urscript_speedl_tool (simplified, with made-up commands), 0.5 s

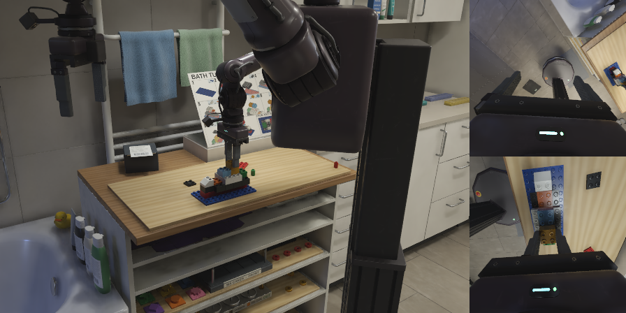R -1 503 1308, 0 100 0, -56 0 83, 30. L -278 194 805, 0 100 0, 21 0 98, 110. Base. Camera 618, 0 35 94, 100 -1 0

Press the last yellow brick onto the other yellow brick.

right: speedl(in_tool([0.001, 0.000, 0.000, 0.00, 0.01, 0.00]), a=5)
right: rq_move(92)
left: speedl(in_tool([-0.001, 0.000, 0.000, 0.00, 0.00, 0.00]), a=5)
left: rq_move(0)
set_base([0.000, 0.000, 0.000])
